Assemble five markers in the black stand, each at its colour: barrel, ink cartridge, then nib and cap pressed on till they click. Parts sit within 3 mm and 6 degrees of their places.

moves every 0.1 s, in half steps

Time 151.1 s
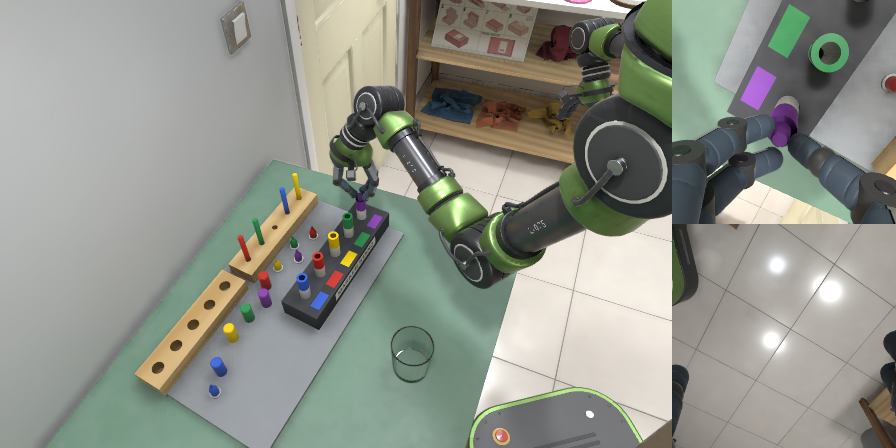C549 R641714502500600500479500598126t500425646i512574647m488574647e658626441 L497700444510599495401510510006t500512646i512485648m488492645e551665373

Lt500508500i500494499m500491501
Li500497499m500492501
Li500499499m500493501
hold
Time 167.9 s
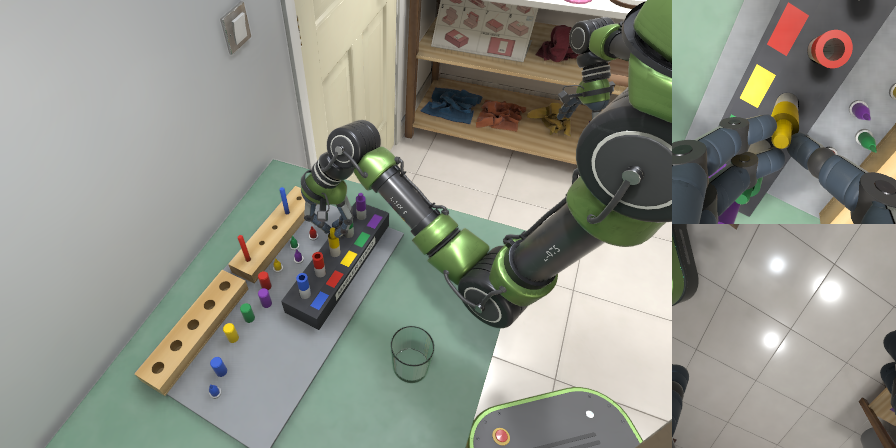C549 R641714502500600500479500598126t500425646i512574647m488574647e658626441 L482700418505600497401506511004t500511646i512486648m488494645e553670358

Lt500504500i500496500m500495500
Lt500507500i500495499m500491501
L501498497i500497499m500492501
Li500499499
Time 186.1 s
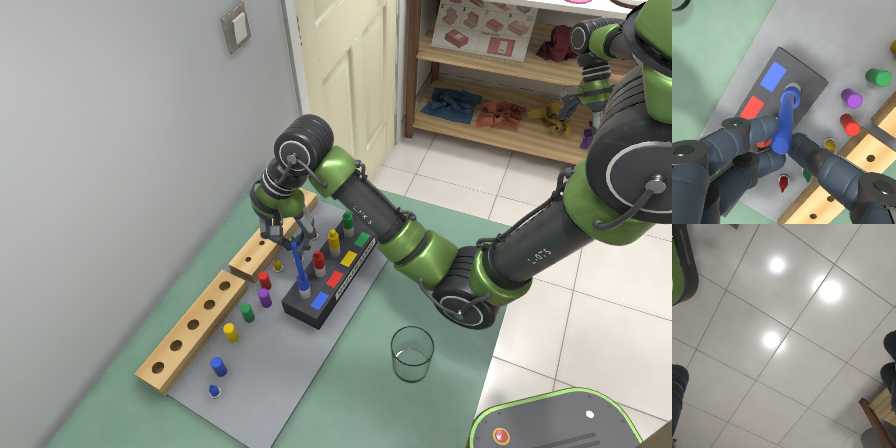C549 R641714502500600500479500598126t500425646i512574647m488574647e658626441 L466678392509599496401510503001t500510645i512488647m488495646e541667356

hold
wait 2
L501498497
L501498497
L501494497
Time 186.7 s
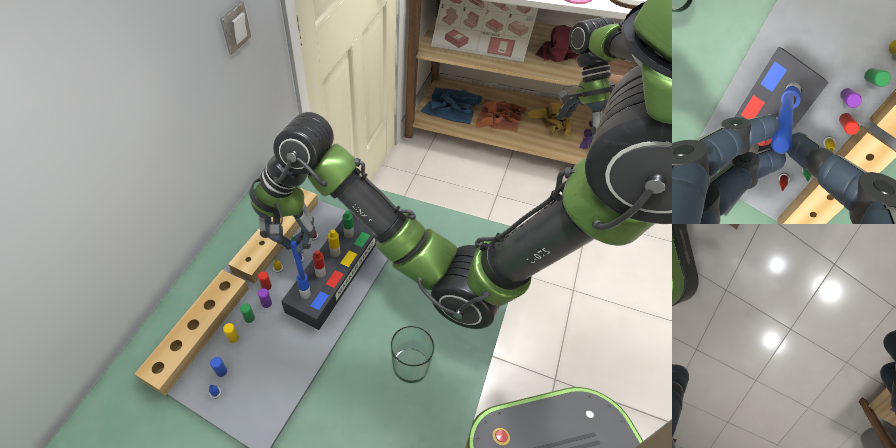C549 R640714502500600500479500598126t500425646i512574647m488574647e658626441 L466677392509599496401510503001t500510646i512488647m488495646e541667357

L502490499
L504486498
L504486498
hold
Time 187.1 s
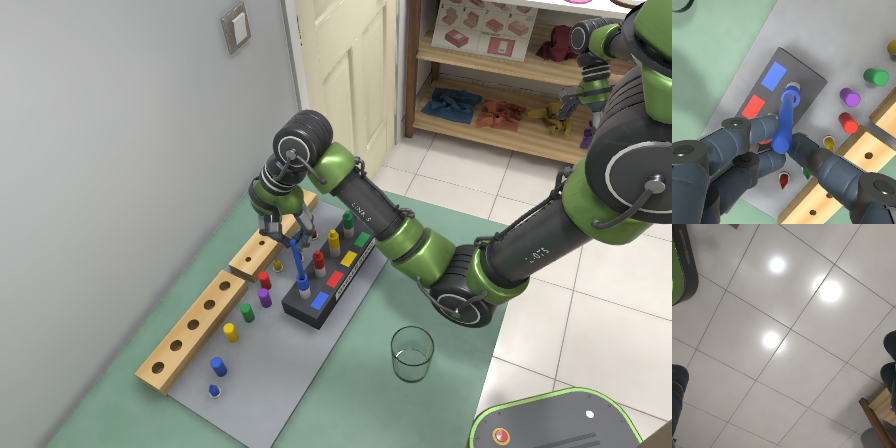C549 R640714502500600500479500598126t500425646i512574647m488574647e658626441 L466676392509599496401510503001t500510646i512488647m488495646e540667357

hold
hold
hold
L502498499503500501500
L504502498504500504500
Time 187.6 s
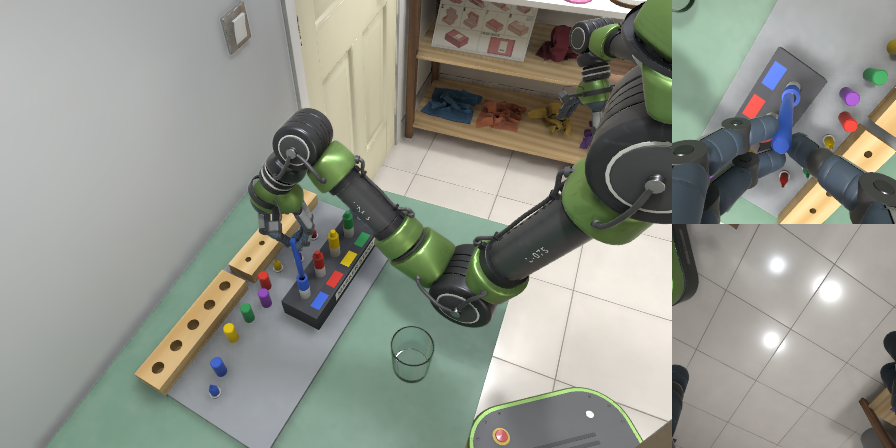C549 R640714502500600500479500598126t500425646i512574647m488574647e658626441 L466675392509600496400509503001t500510646i512488647m488495646e540667357

L504506498507500505500
L504510496
L503512496
L503512496
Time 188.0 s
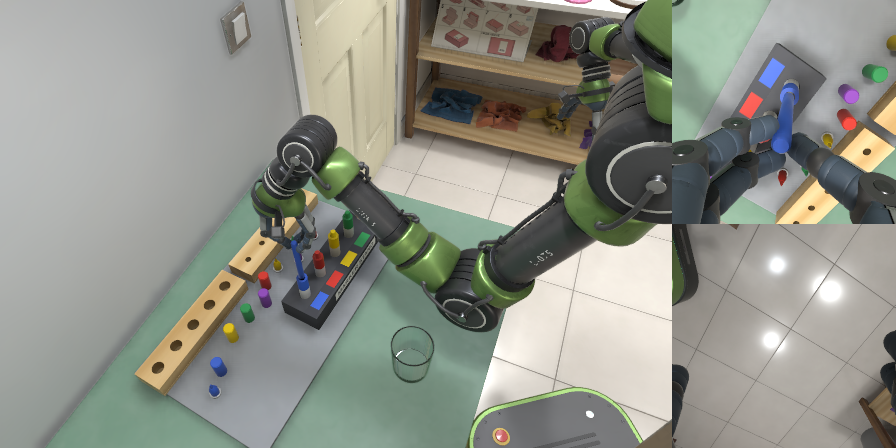C549 R641714502500600500479500598126t500425646i512574647m488574647e658626441 L466677392507600499400507504001t500510646i512488647m488495646e542668355

L502512499
L502512499
L502512499
hold
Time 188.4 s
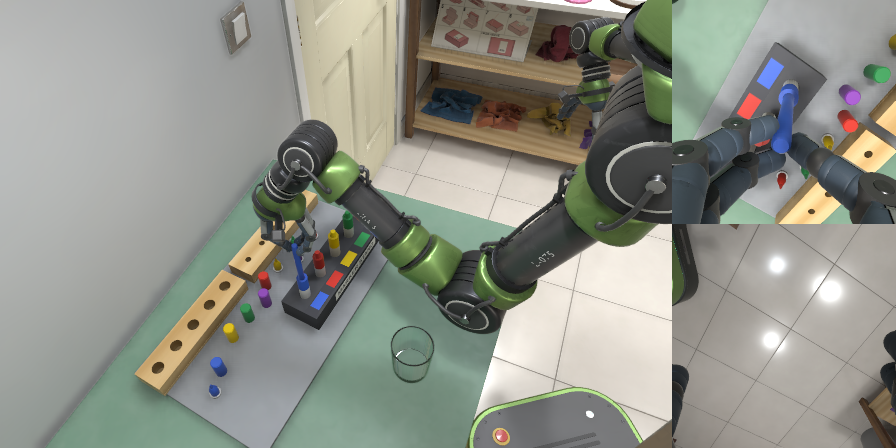C549 R640714502500600500479500598126t500425646i512574647m488574647e658626441 L466680392507600499400507504001t500510646i512488647m488495646e543668355

hold
hold
hold
L504518498
L504540498
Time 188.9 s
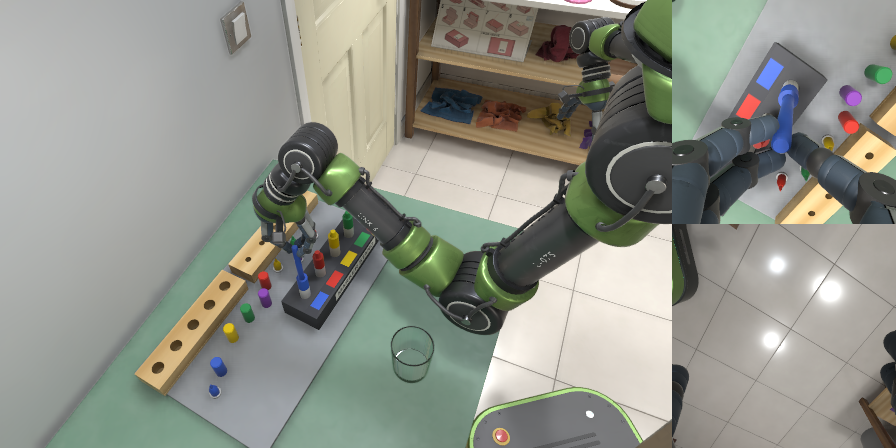C549 R640714502500600500479500598126t500425646i512574647m488574647e658626441 L466681392507600499400507504001t500510646i512488647m488495646e544669355

L504564498
L502576499
L504580498
L502572499t500497499i500505498
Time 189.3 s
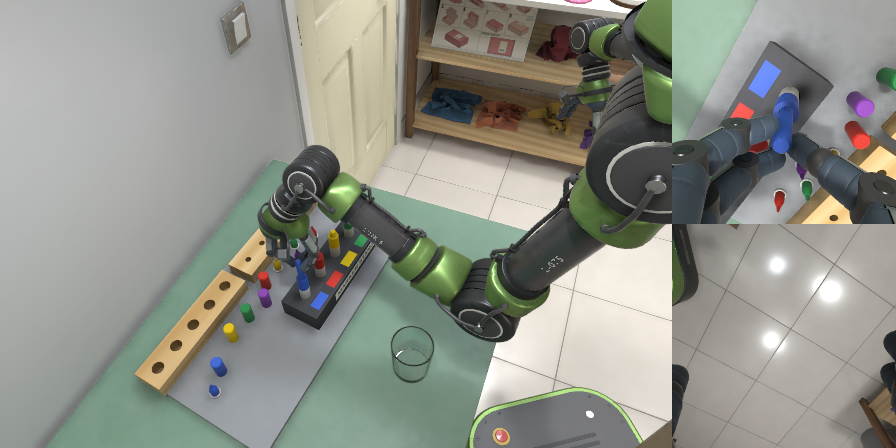C549 R640714502500600500479500598126t500425646i512574647m488574647e658626441 L466694392507600499400507504001t500510646i512488647m488495646e548670352

L504558498t500499500i500502500
L502540499t500501500i500499500m500499500
L504522498t500502500i500498500m500497500
Lt500503499i500497499m500496500
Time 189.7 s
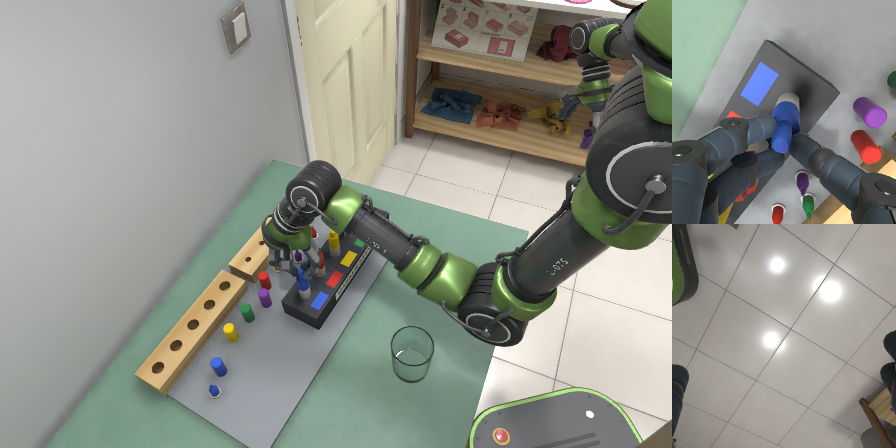C549 R640714502500600500479500598126t500425646i512574647m488574647e658626441 L466700392507600499400507504005t500512646i512486647m488493646e551671351

Lt500504499i500496499m500495500
Lt500507500i500494500m500491501
Li500497500m500491501
hold
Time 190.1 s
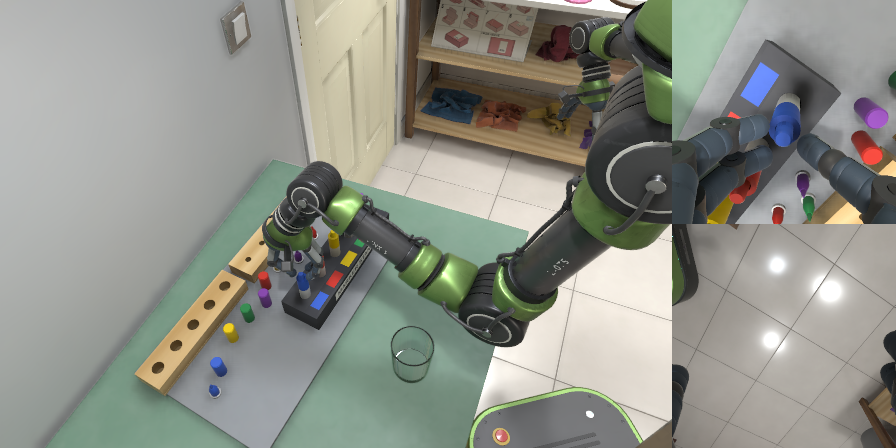C549 R640714502500600500479500598126t500425646i512574647m488574647e658626441 L466700392507600499400507504018t500518646i512482647m488484647e551671350

hold
hold
L501486497
L499474503
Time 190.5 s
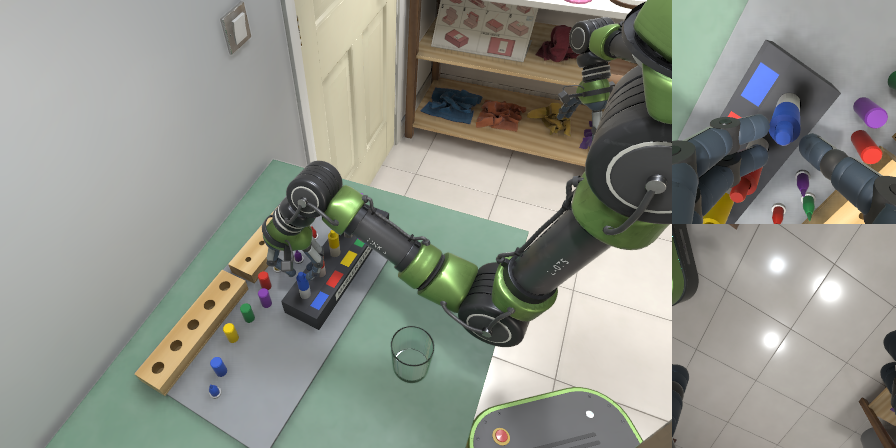C549 R640714502500600500479500598126t500425646i512574647m488574647e658626441 L466700392507600499400507504020t500519646i512482647m488482647e551671350

L495462527501500502500
L492462555502500504500t500501500i500499500m500499500
L485482588
L480510608502500504500
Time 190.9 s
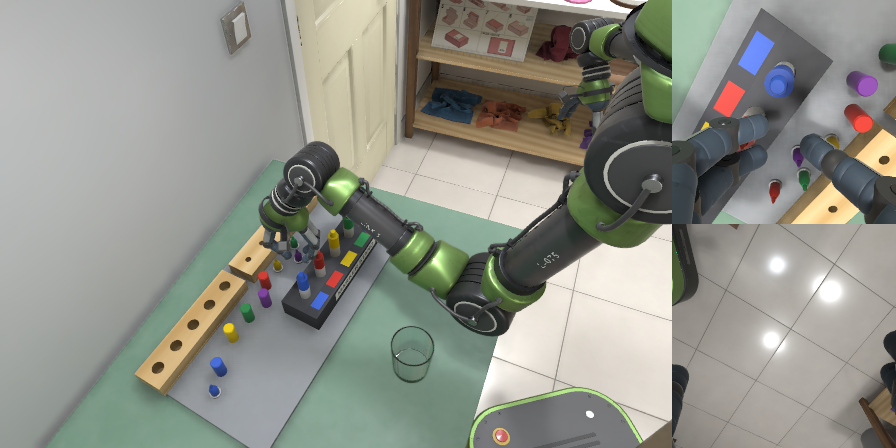C549 R641714502500600500479500598126t500425646i512574647m488574647e658626441 L464695401506600500400506504021t500520646i512481647m488482647e547669354

L479542615502500504500m500499500
L480566608
L484582590502500504500
L489586568502500504500
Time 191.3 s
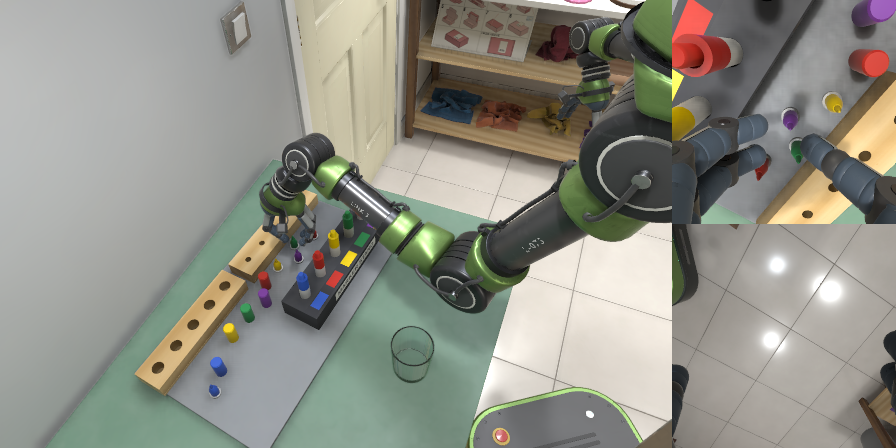C549 R640714502500600500479500598126t500425646i512574647m488574647e658626441 L461706418504600500400504504022t500520646i512481647m488481647e542666363

L494572546502500504500
L497554526
L500530513
hold
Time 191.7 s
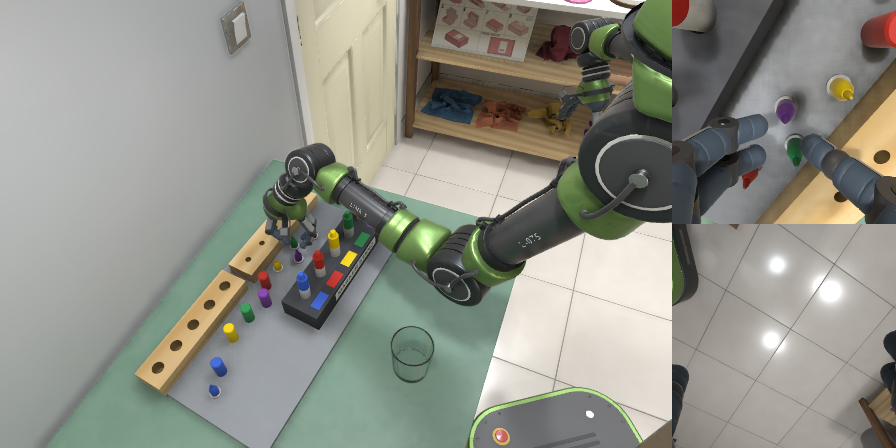C549 R640714502500600500479500598126t500425646i512574647m488574647e658626441 L460715423503600500400503504022t500520646i512481647m488481647e541665365

hold
hold
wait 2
L501518497
L501536497
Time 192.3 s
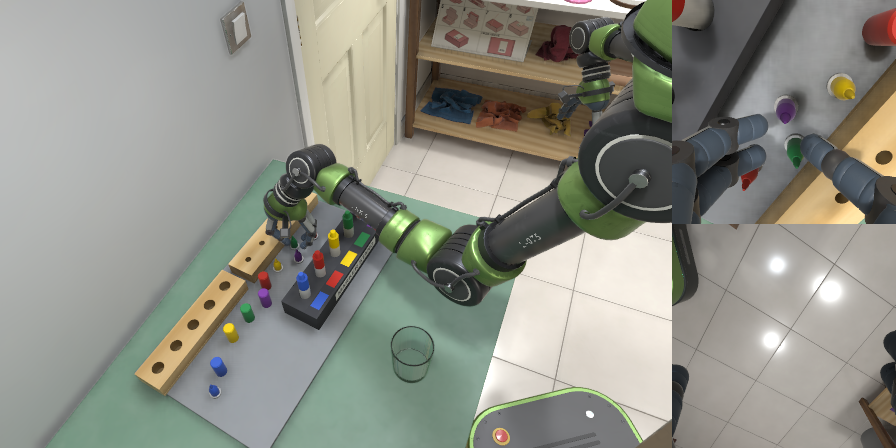C549 R640714502500600500479500598126t500425646i512574647m488574647e658626441 L460716423503600500400503504022t500520646i512481647m488481647e541665365

L501552497
L502556499
L502548499
L504536498t500495500i500505500m500505500
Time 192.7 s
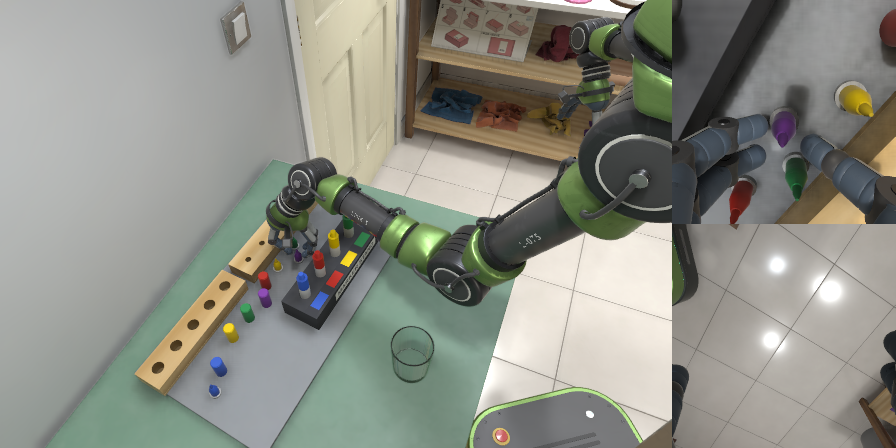C549 R640714502500600500479500598126t500425646i512574647m488574647e658626441 L460724423503600500400503504022t500520646i512481647m488481647e541665365

L504522498m500506500
Lt500495500i500505500
L502506499t500494500i500506500m500506500
Lt500499500i500503500m500506500
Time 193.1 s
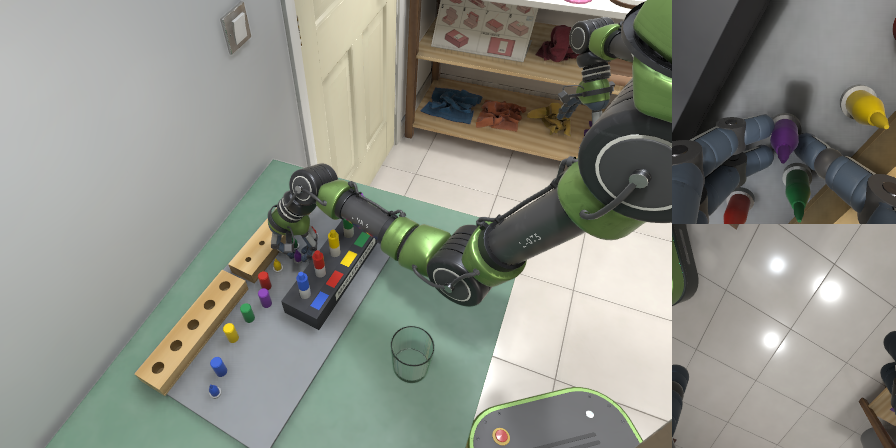C549 R640714502500600500479500598126t500425646i512574647m488574647e658626441 L460727423503600500400503504011t500515646i512485647m488487647e541665365

Li500500499m500506500
L502496499m500506499
L502484499t500498499i500503499m500501499
L504468498t500494498i500506499m500502498
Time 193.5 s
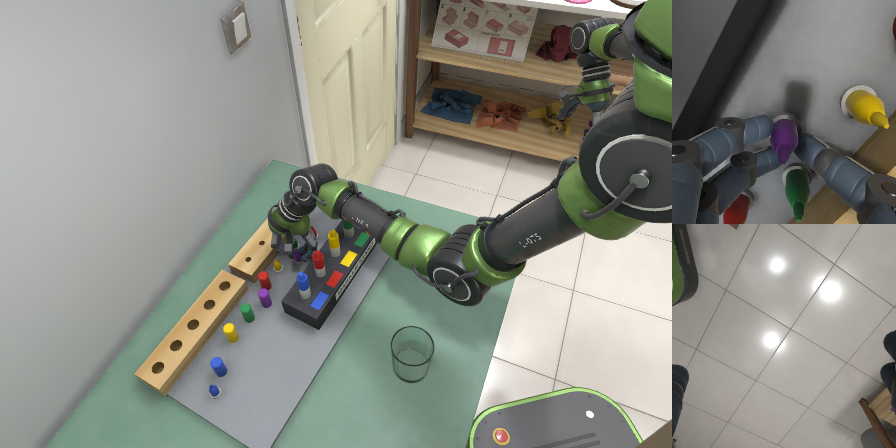C549 R640714502500600500479500598126t500425646i512574647m488574647e658626441 L460727423503600500400503504009t500515646i512485647m488493646e541665365

L510440502t500491497i500509498m500504498
L521414507499500498500t500490496i500510497m500505498
L541394520496500497500
L561386532496500496500t500493497i500511496
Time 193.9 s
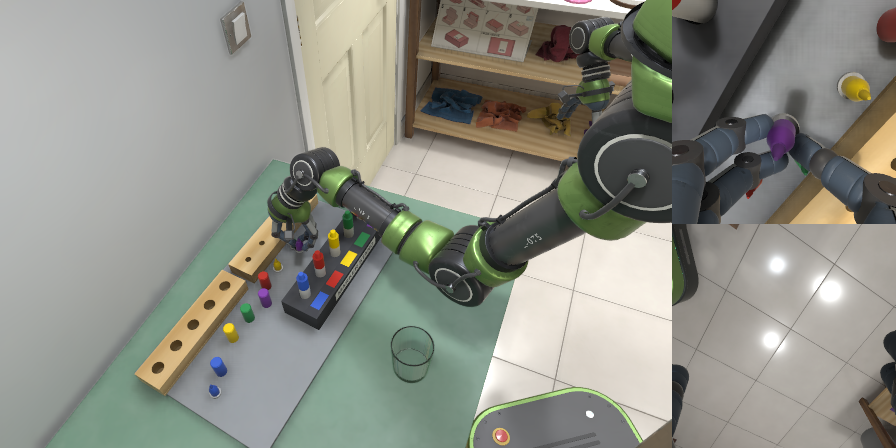C549 R640714502500600500479500598126t500425646i512574647m488574647e658626441 L462716425504600500400504504003t500511645i512485648m488497644e542665366

L580392545496500496500
L596402553495500494500
L607416558495500494500
L612430560495500494500
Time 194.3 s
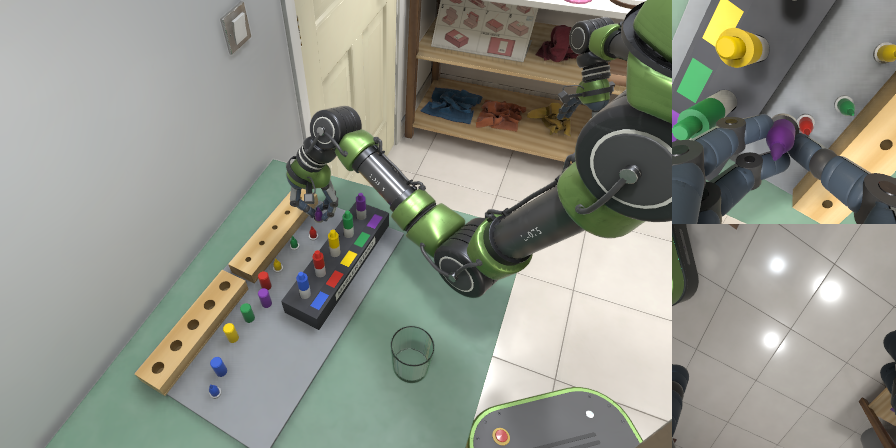C549 R640714502500600500479500598126t500425646i512574647m488574647e658626441 L476700433506600497400506503003t500511644i512485648m488498644e545665370

L612450560496500493500
L604468556496500493500
L583484546
L561494532
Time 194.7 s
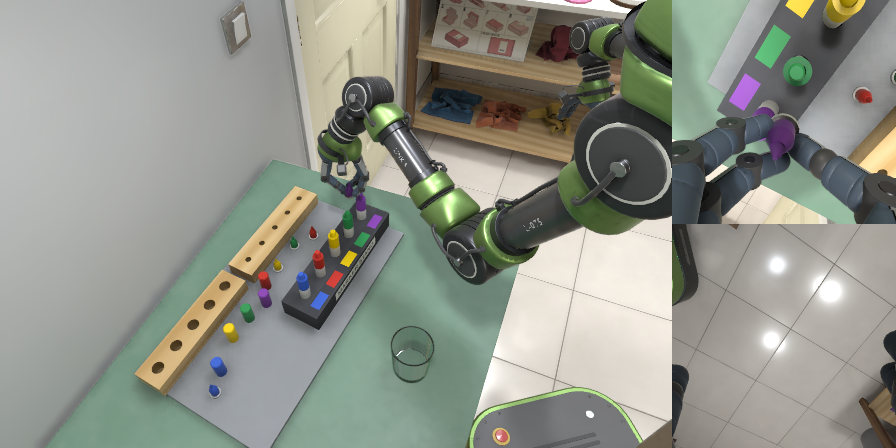C549 R641714502500600500479500598126t500425646i512574647m488574647e658626441 L493693442509599495400509503003t500511644i512485648m488498644e549664374

L536500518499500498500
hold
L508500503499500498500
Lt500494498i500512495
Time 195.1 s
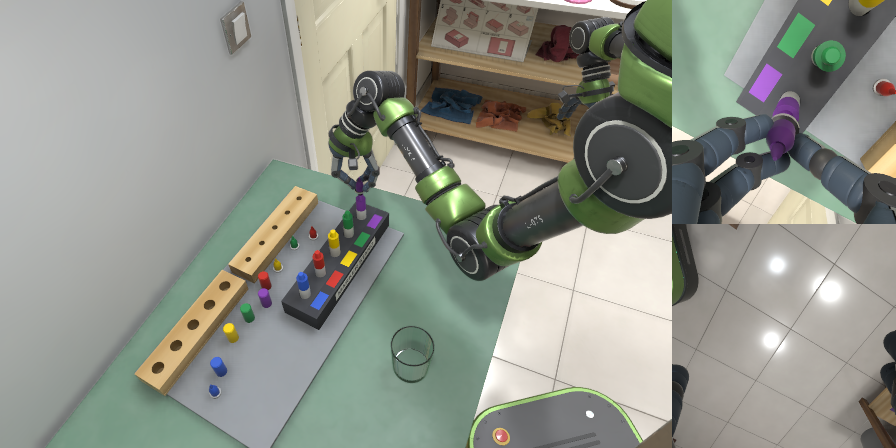C549 R641714502500600500479500598126t500425646i512574647m488574647e658626441 L497693445510599494401510503003t500511644i512485648m488498644e550664376

L502498499
hold
L501500497
L501504497
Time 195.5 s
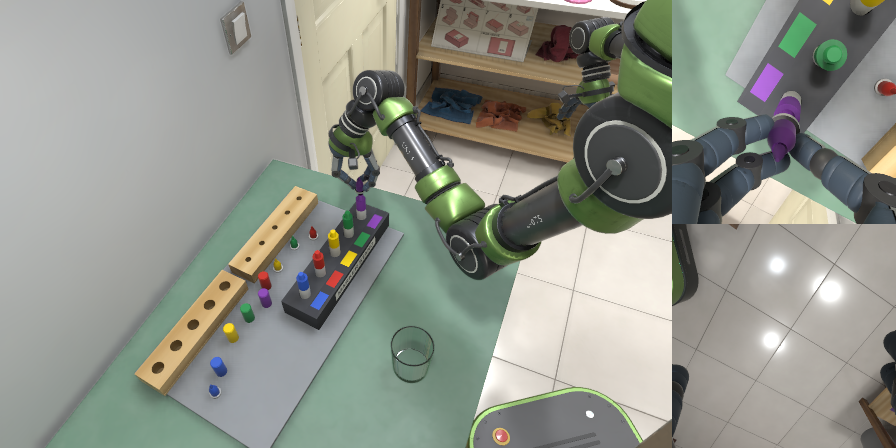C549 R641714502500600500479500598126t500425646i512574647m488574647e658626441 L497694445510599494401511503003t500512645i512485647m488498644e550664376

L502510499498500501500
L502512499
L502512499
L502512499
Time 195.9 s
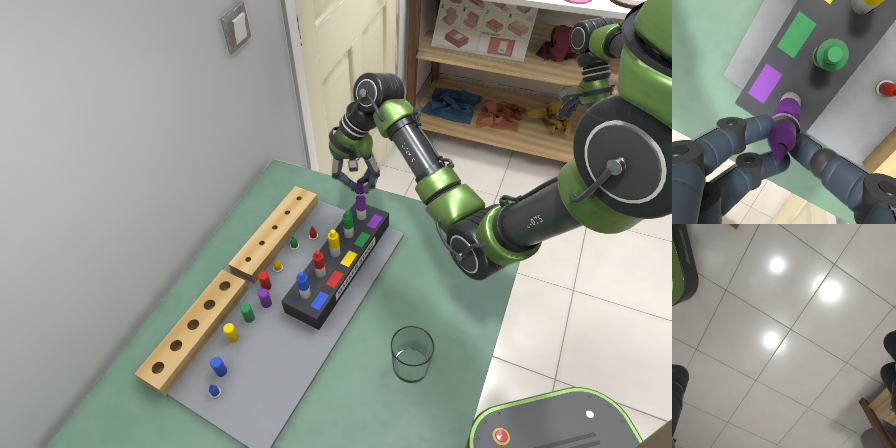C549 R641714502500600500479500598126t500425646i512574647m488574647e658626441 L497695445510599493401510503003t500512645i512485647m488498644e550664376

L502512499
L501510497
L501506497
hold
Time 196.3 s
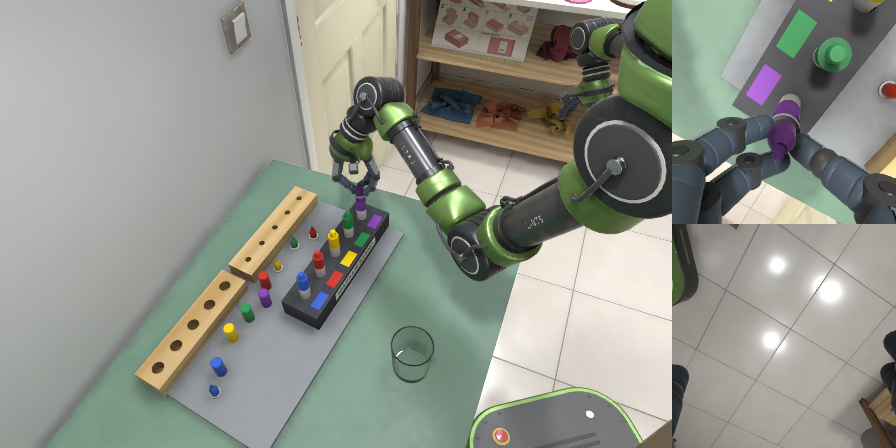C549 R641714502500600500479500598126t500425646i512574647m488574647e658626441 L497697445510599493401510503003t500512645i512485647m488498644e550664375

hold
hold
L502510499t500492497i500514495m500502499
L504522498t500485493i500519492m500507496
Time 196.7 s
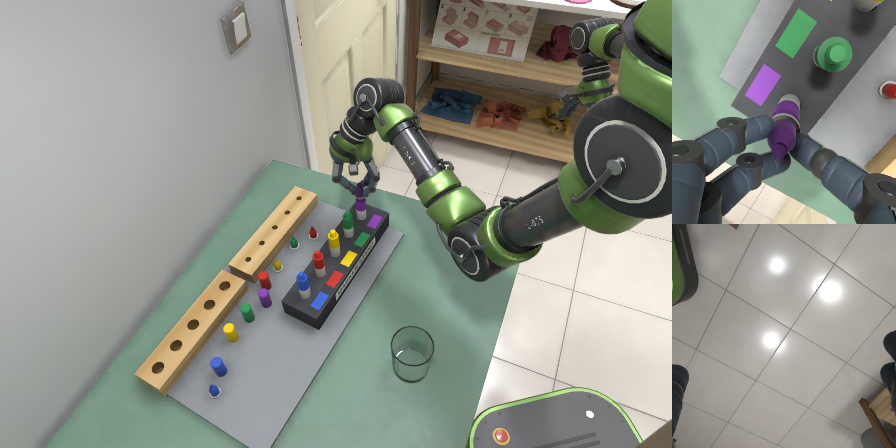C549 R641714502500600500479500598126t500425646i512574647m488574647e658626441 L497698445510599493401510503002t500512645i512485647m488498644e550664375

L503532496t500481491i500522490m500510495
L503534496
L503534496t500483492m500506497
L504542496t500485493i500522491
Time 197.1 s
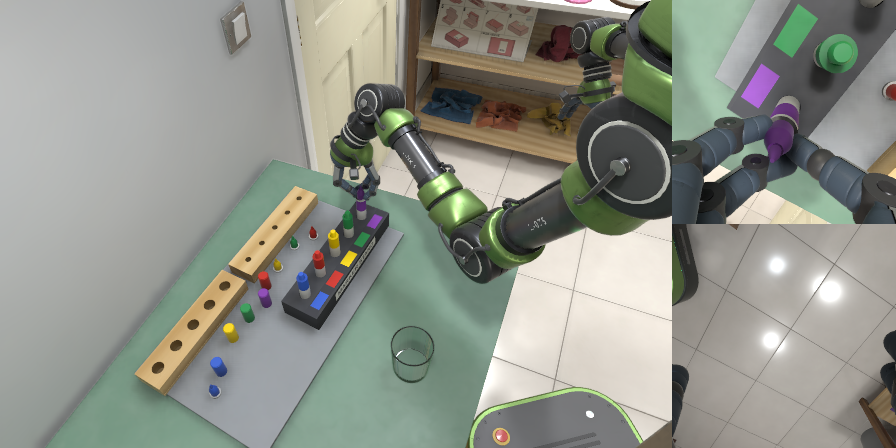C549 R641713501500600500479500598126t500425646i512574647m488574647e658626441 L497701445509599494401510503000t500509643i512485646m488502642e551664375

L504542496t500483491i500521492
hold
hold
hold
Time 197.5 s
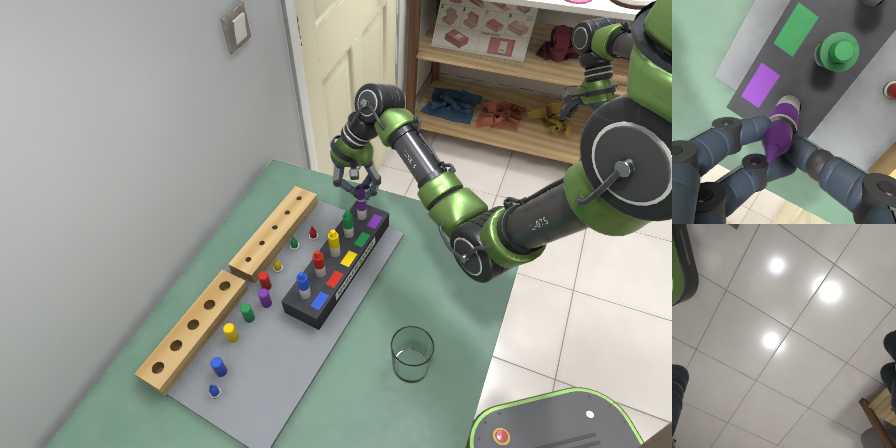C549 R641713501500600500479500598126t500425646i512574647m488574647e658625441 L497701445510599494401510503000t500508642i512484645m488502642e550664375

L502520495i500518495m500505498
L502504495t500491496i500515496m500498500
L500500496t500505501i500503500m500485504
L502498495t500514503i500495501m500478505
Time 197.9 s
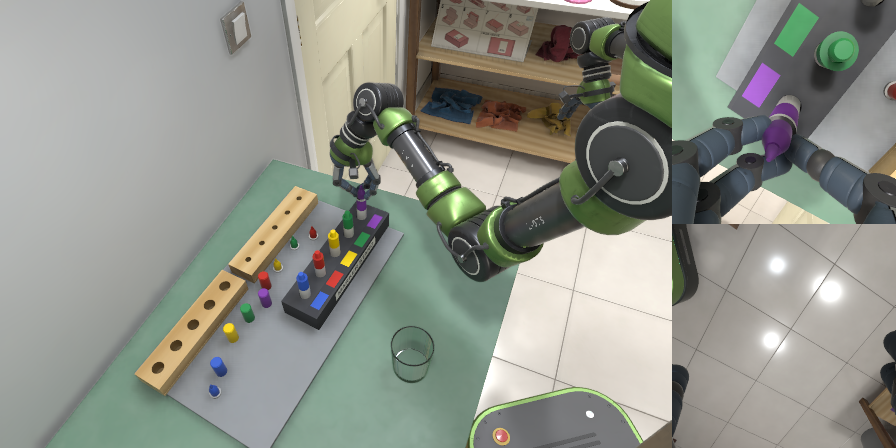C549 R641714502500600500479500598126t500425646i512574647m488574647e658626441 L497701445510599493401511503003t500510643i512484646m488495644e550664375

L502496495t500516503i500493501m500481504
L504490494t500515503i500491501m500486502
L503474496t500508501
L501458497t500502500i500499500
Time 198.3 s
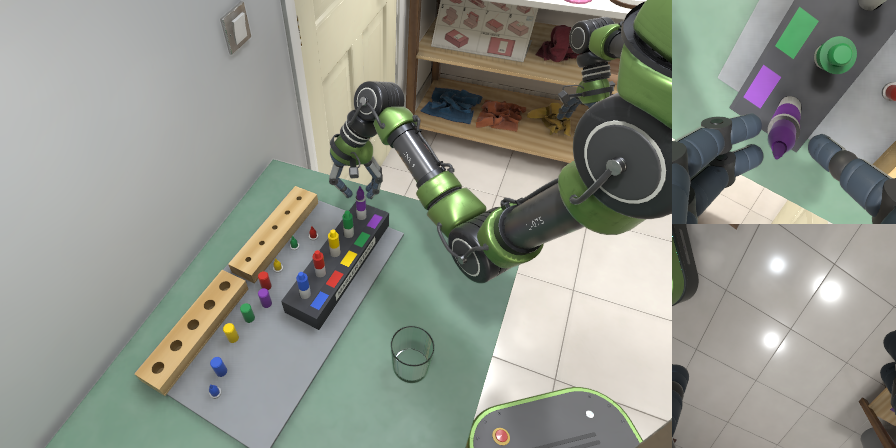C549 R641714502500600500479500598126t500425646i512574647m488574647e658626441 L497699445510599493401510503031t500526646i512476647m488478647e551665375

L496438497501496502500t500498500
L489428496501490502500t500495500i500504500m500503500
L476440492502478504500t500497499i500502499m500503499
L462466486500466504500t500490497i500508498m500509498
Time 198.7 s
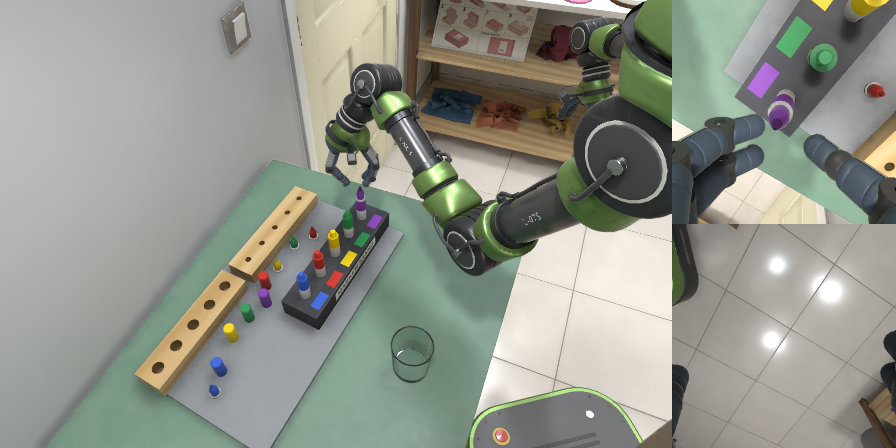C549 R641714502500600500479500598126t500425646i512574647m488574647e658626441 L495689444509599495400509496025t500522645i512479646m488480646e549663377

L446494480500458504500t500497499i500502499m500502499
L433514477502454504500t500492498i500506499m500505499
L422532474503452505500t500503501i500499501m500497501
L415544473503452505500
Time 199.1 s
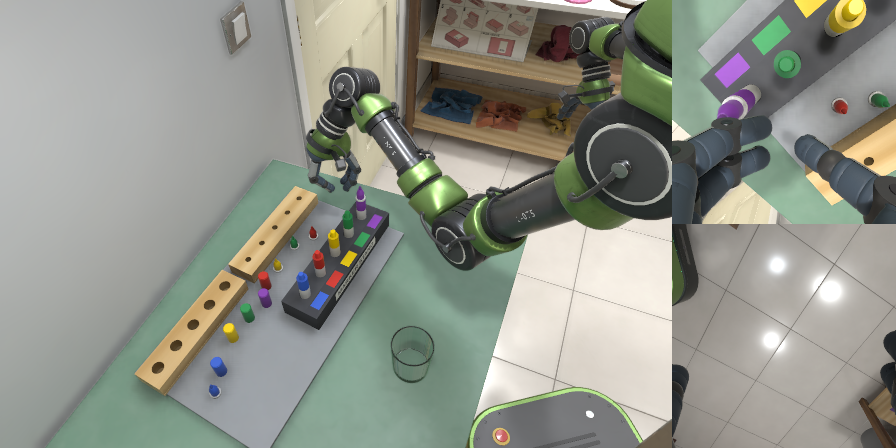C549 R641714502500600500479500598126t500425646i512574647m488574647e658626441 L484692441508600498405507471017t500517644i512483646m488483646e544661379

L409556469501452506500t500504502m500497501
L406564468501452506500t500502501
L407570470501452506500
L412574470504452507500
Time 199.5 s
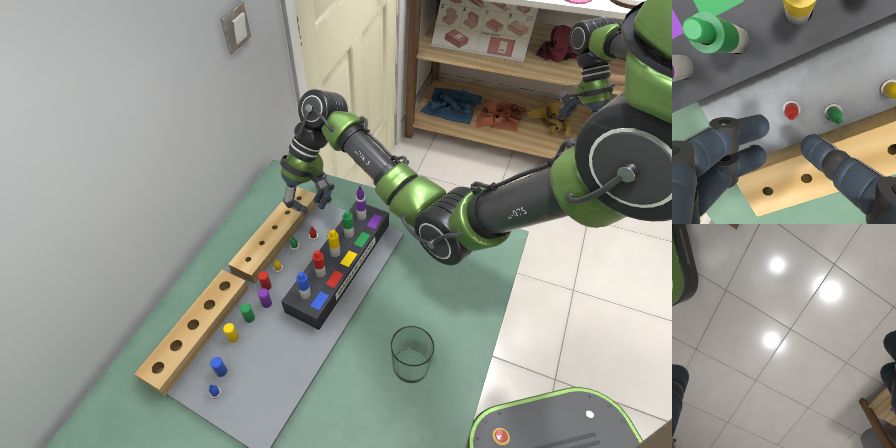C549 R640714502500600500479500598126t500425646i512574647m488574647e658626441 L468703437506600500416505446021t500520645i512482646m488481646e537657380

L422570474504456507500
L433562477503460505500
L450550480502472504500
L464538486502482504500
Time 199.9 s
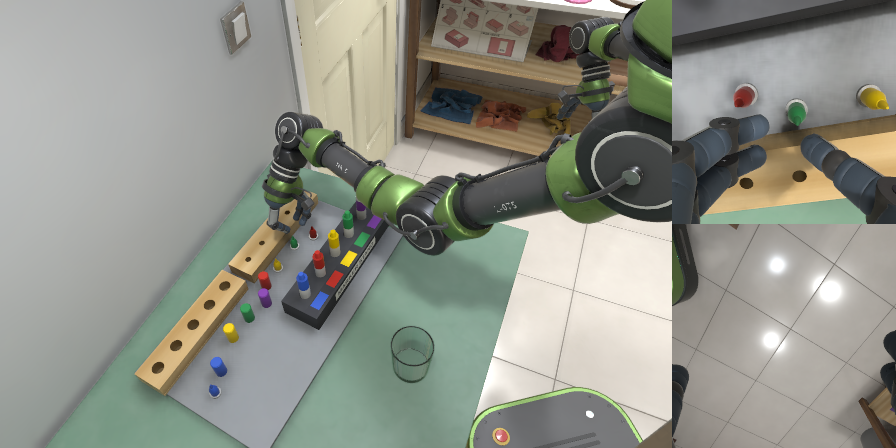C549 R640714502500600500479500598126t500425646i512574647m488574647e658626441 L458713433503600502428504430021t500520645i512482646m488481646e530653382

L479522490
hold
hold
hold
hold
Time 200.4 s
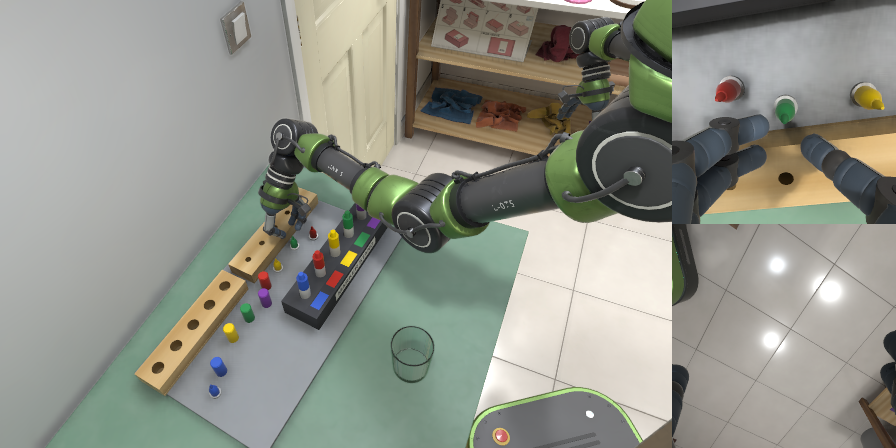C549 R640714502500600500479500598126t500425646i512574647m488574647e658626441 L455715433502600503430503429021t500520645i512482646m488481646e528651382

L504518498
L505536497
L507552496
L505554497
